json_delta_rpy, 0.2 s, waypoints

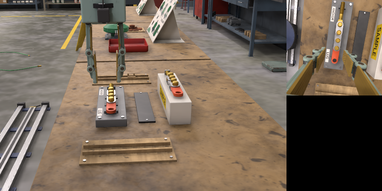R 760 -3 995, 1 11 -99, 100 0 1, 56. Camera 784 -1058 1303, 8 94 -34, 100 -8 0

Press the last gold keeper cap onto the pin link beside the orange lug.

{"arm": {"position": {"x": -32.0, "y": 0.5, "z": 40.0}, "rotation": {"roll": -4.0, "pitch": 0.3, "yaw": 0.0}, "grip": 0.55}}
